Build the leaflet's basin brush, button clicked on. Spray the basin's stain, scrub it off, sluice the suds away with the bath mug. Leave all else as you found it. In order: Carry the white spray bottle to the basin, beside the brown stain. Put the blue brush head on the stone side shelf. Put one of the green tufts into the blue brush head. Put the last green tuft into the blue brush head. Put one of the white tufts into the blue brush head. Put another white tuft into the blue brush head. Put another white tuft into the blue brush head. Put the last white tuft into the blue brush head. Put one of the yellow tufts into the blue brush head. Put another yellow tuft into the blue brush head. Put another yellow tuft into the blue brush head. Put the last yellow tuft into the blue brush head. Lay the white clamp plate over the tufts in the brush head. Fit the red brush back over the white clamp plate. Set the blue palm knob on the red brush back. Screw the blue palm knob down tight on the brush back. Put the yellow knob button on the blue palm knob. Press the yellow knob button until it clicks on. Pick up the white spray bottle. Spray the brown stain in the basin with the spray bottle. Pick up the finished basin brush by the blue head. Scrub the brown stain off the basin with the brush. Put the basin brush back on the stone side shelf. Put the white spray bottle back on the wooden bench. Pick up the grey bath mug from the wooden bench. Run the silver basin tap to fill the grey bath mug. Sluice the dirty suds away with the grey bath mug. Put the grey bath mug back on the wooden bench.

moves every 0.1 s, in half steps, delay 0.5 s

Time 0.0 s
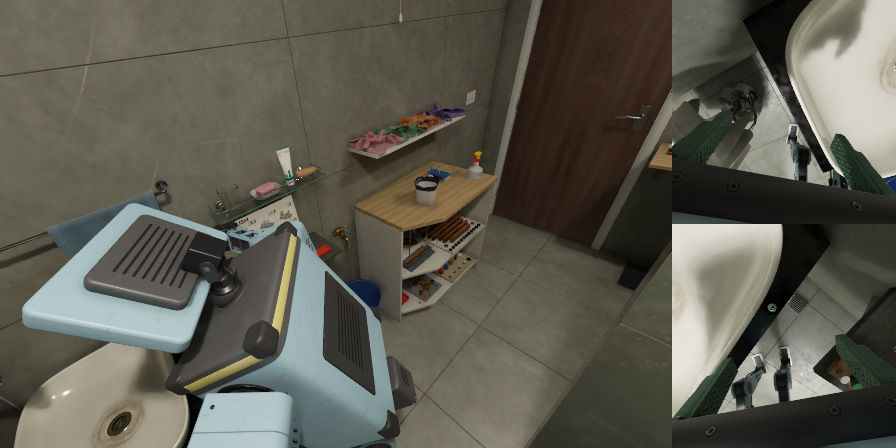C534 R331690411500600501499499600110e376652470 L333681277499600500499500600110e392636227

hold
B496502500
B484508499
B470516498
B459522498
B454524498
B457523498
B467518498
B481510499
B494502498
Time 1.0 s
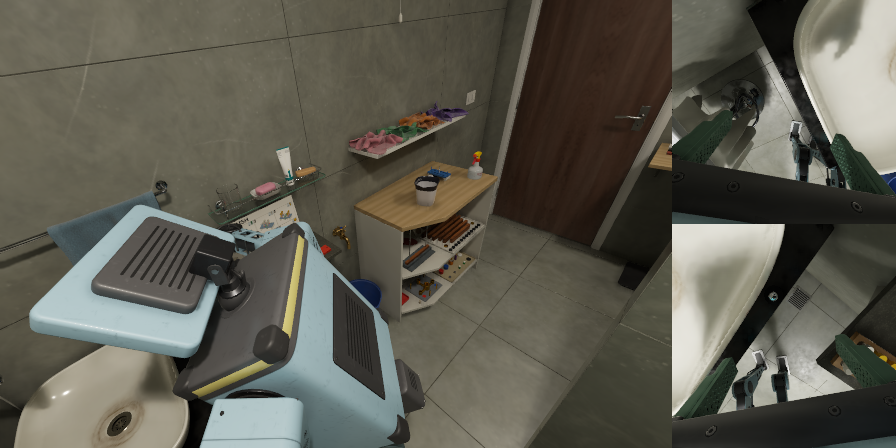C534 R342690406501600501499499600110e388652464 L344681272499600500500500600110e403636222

B499497491
B498494481
B494492469
B491490459
B488488449
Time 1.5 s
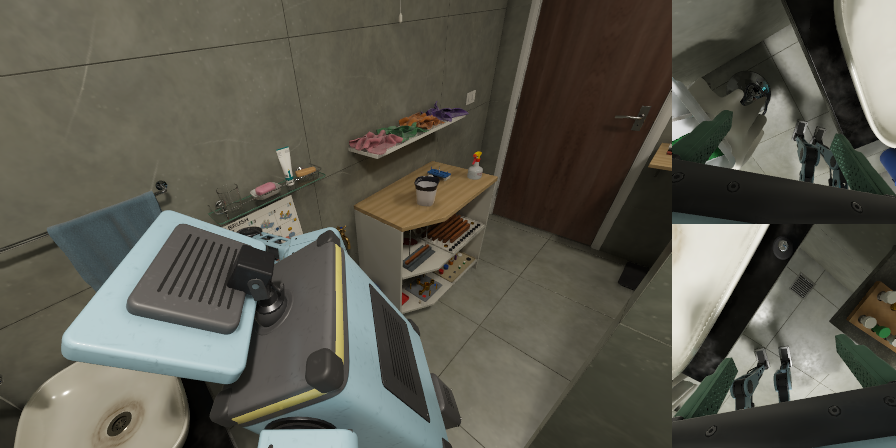C534 R359689398500600501500499600110e404652457 L359680264499600500500500600110e417636214

B486486441
B485484434
B484483429
B483482425
B482482422
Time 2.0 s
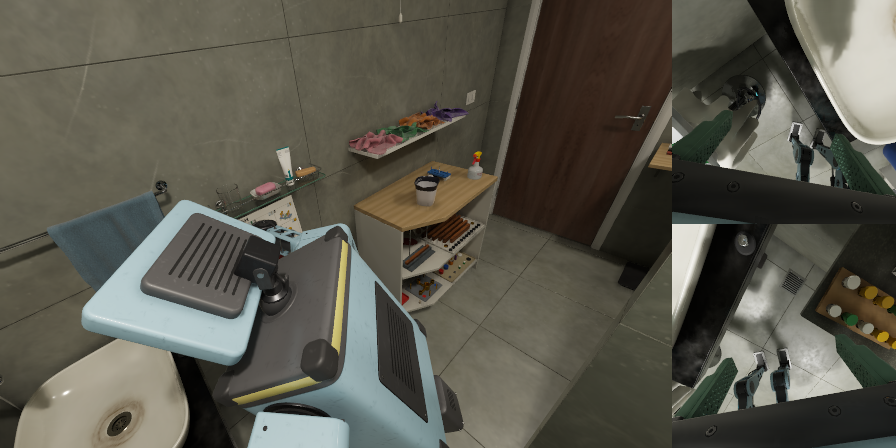C534 R370690419500600501513499599110e422652471 L353681285499600500513500599110e405636229

B481481420
B482481420
B483482423
B483483426
B484484431
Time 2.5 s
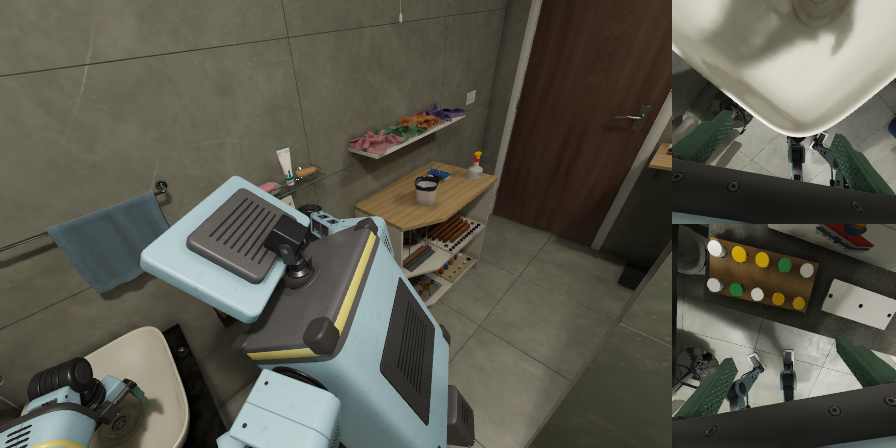C534 R403690456501600500539499592110e468652492 L352681332499600500539500592110e387636263

B486485437
B488487445
B490489454
B492491464
B495494475
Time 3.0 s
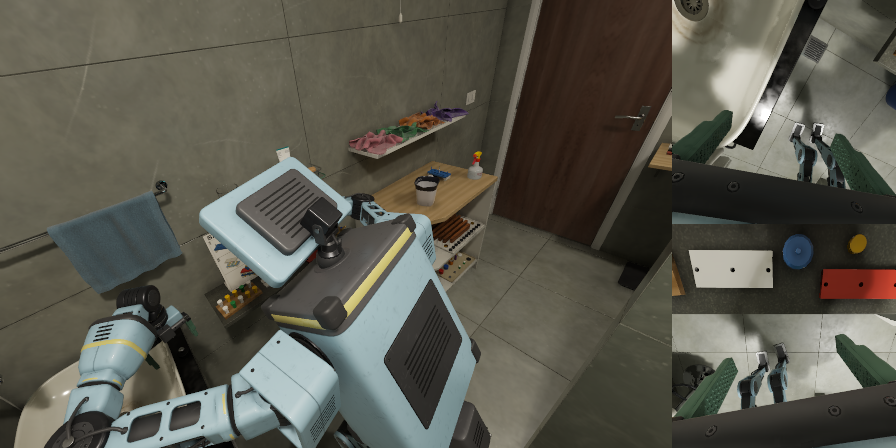C534 R449690483501600500563499578110e521652499 L364681379500600501563500577110e378636303

B497497486
hold
hold
hold
hold
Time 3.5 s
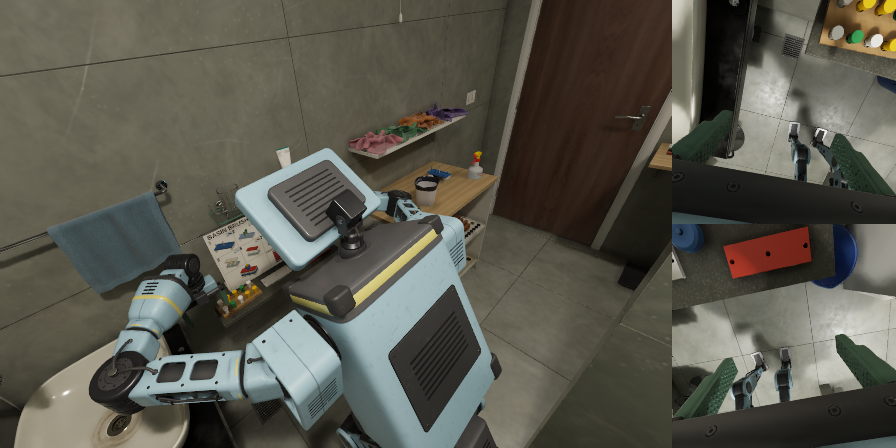C534 R477690493500600500575500567110e551652497 L377680403499600501575500566110e378636326

hold
R510476475503496502500e510476503 L528486499502502501500
R518452448503494505500e519456505 L558472497505506504500
R527434430505492507500e522440504 L579458496506508505500
R528430423507490508500e516448502 L589456496506508505500
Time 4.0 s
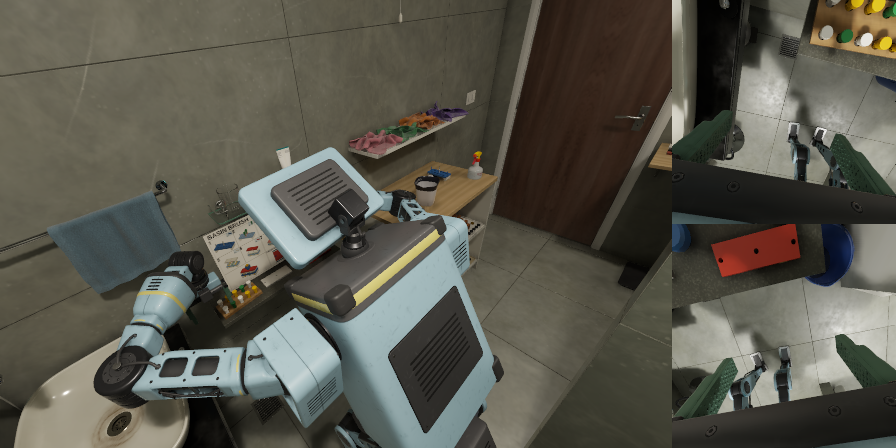C534 R478690493501600500575499566110e552652497 L377681404500600501575500566110e378636327

R527428420507490508500e513444500 L592454499506508505500
R527428420505490507500e507440498 L591456498505510504500
R529426418505490507500e498440496 L592454499506510502500
R529428421507490508500e499436492 L591456498506508502500
R526436429505490507500e497432488 L591456498506508505500
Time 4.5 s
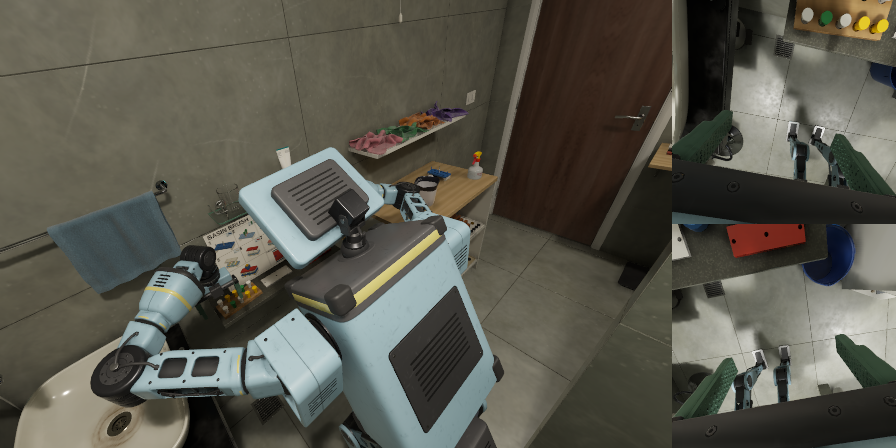C534 R483677479496600505571500570110e556641498 L393673403496600505579500562110e379633327

R521446440503492505500e499442489 L590454499506510505500
R513472464 L581462497505508504500
L564466499504506501500
R500500500 L536484500503504500500
R499500502500500500500
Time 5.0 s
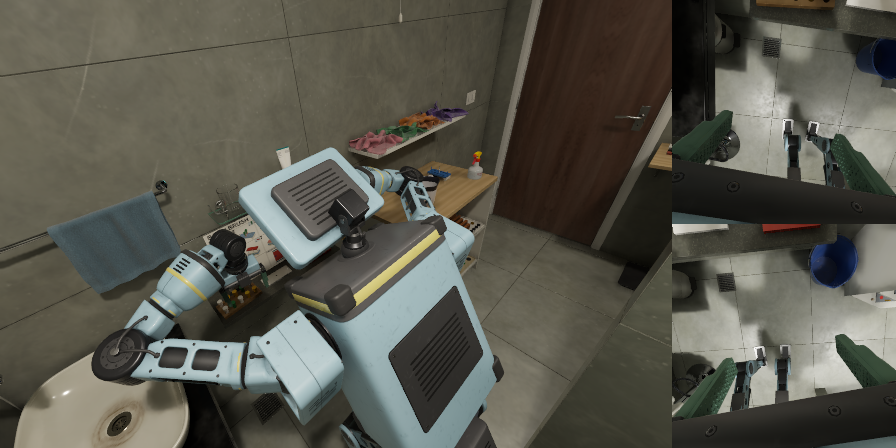C534 R490658459488599511564500576110e557624496 L418661403492599512583500555110e380624334

hold
hold
hold
hold
hold
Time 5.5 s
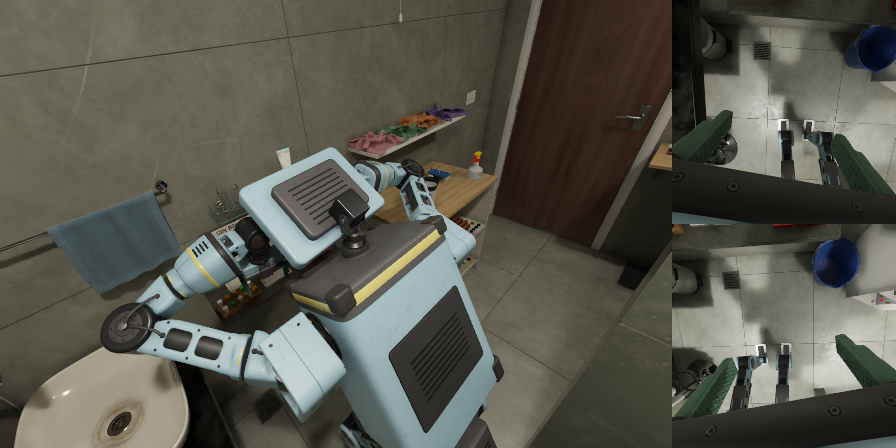C534 R492654455486598511563500578110e556620495 L431654402491598515586500551110e382618342

L500500500 B500499500
B500498500
B500496500
B500495500
B500494500
B500492500
B501491500
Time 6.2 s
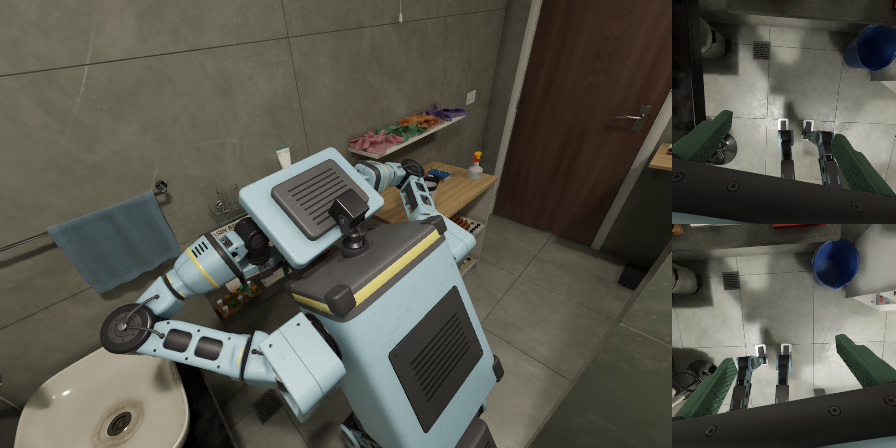C534 R492654455486598511563500578110e556620495 L432654402491598515586500551110e382618342

B501490500
B500488500
B500487500
B500486500
B500485500
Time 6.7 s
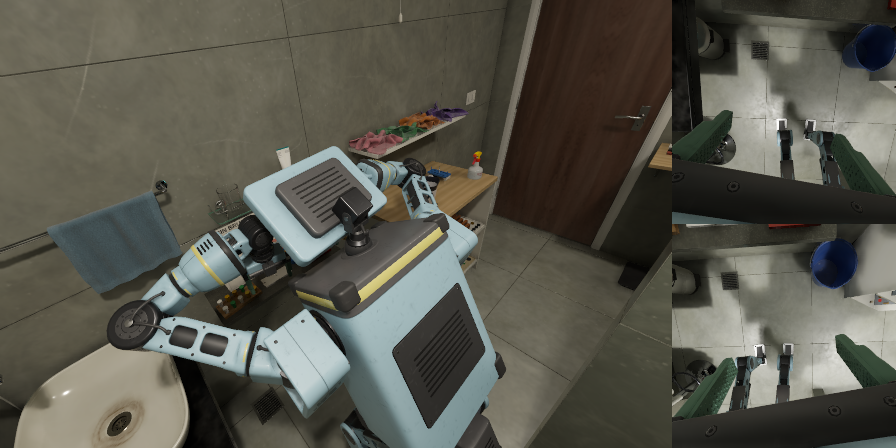C534 R495654457486598511563500578110e559620498 L434654405491598515586500551110e385618345

B501484500
B501483500
B500481500
B500480500
B501479500
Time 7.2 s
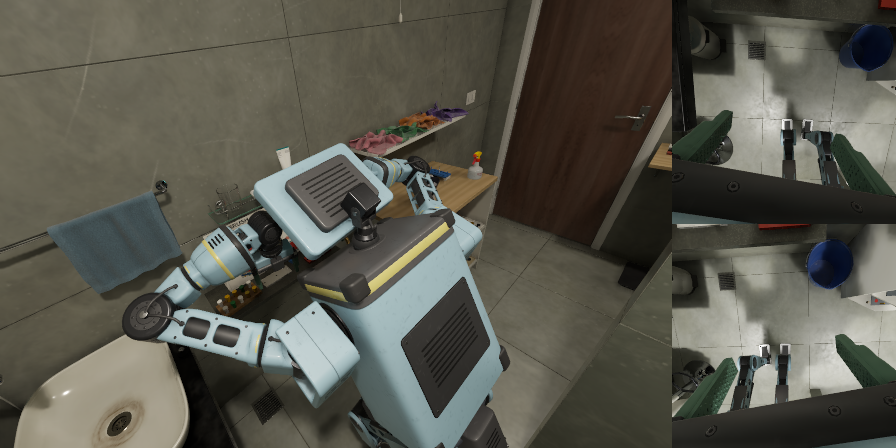C534 R500654462486598511563500578110e565620503 L440654410491598515586500551110e390618349

B501478500
B500476500
B500475500
B501474500
B501474500
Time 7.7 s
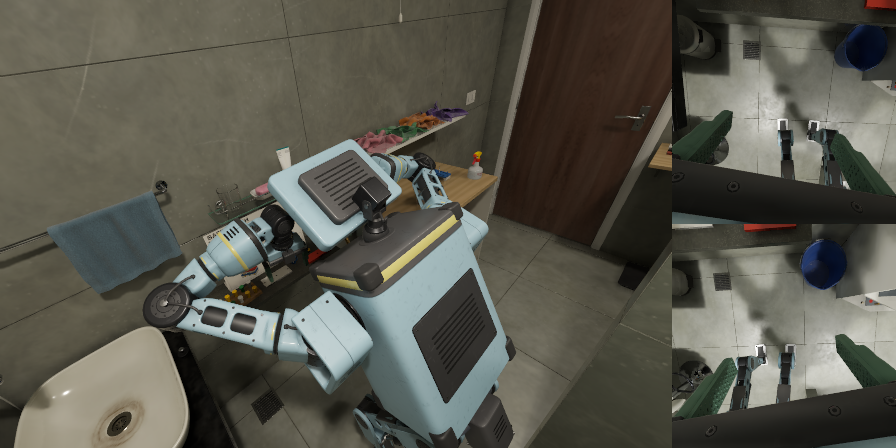C534 R507654469486598511563500578110e572620510 L447654417491598515586500551110e398618356

B501473500
L500500500 B501472500
B500470500
B500470500
B501469500
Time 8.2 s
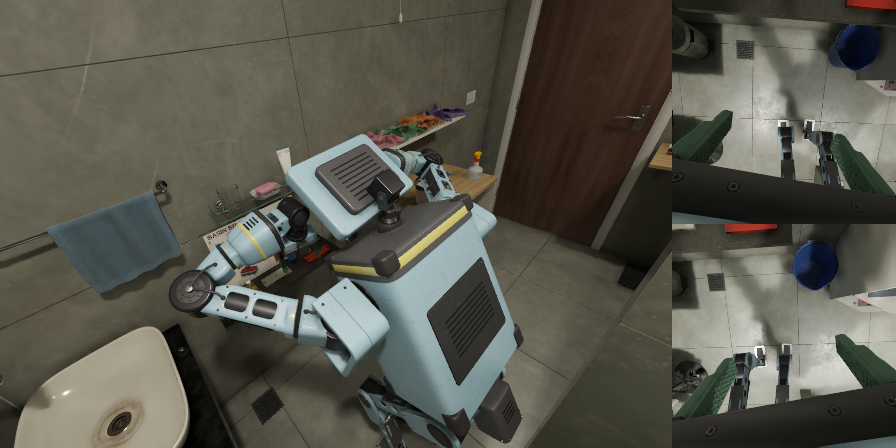C534 R517654478486598511563500578110e582620519 L457654426491598515586500551110e408618365

B501468500
B501467500
B501466500
B501466500
B501465500
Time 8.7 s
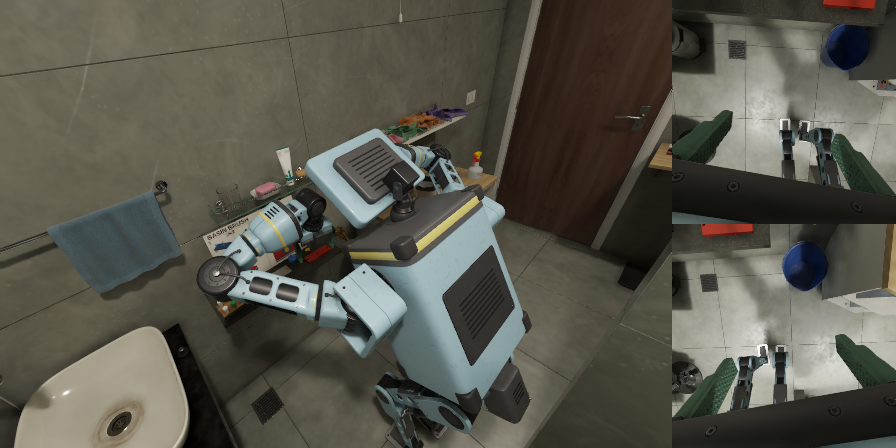C534 R529654489486598511563500578110e594620529 L469654437491598515586500551110e420618376

B501464500
B501464500
B500463500
B500462500
B501462500
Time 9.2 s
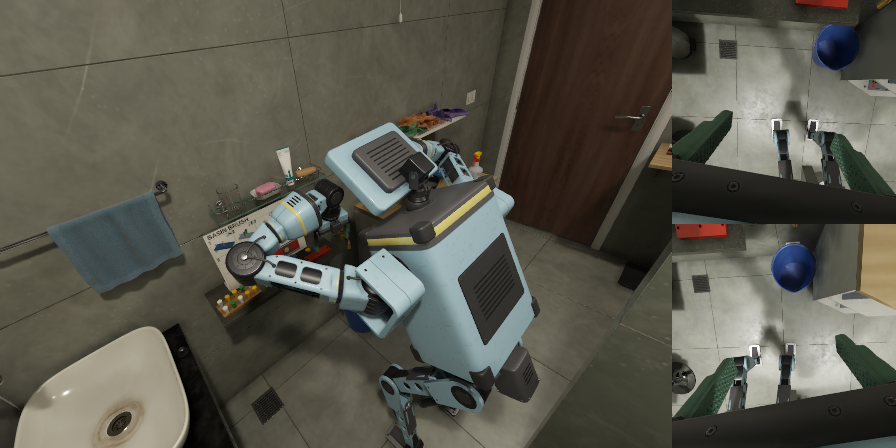C534 R543654501486598511563500578110e607620542 L482654449491598515586500551110e433618389

B501462500
B501461500
B501460500
B501460500
B501460500
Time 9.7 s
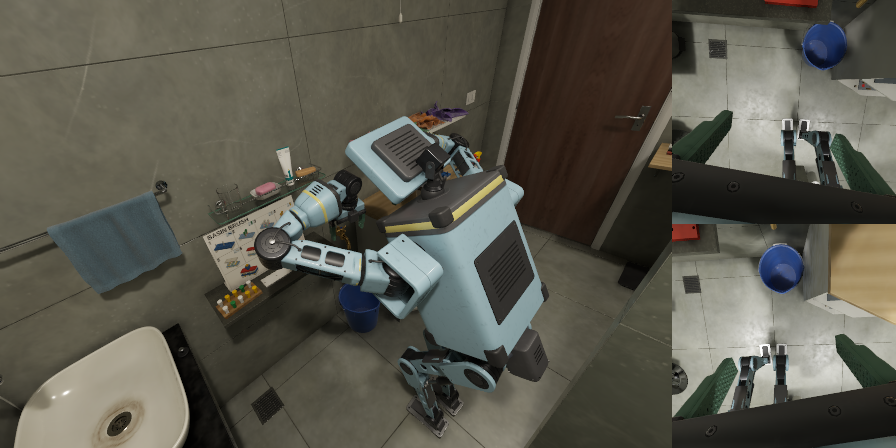C534 R558654515486598511563500578110e622620555 L498654462491598515586500551110e448618402

B501459500
B501459500
B501459500
B501459499
B501458499
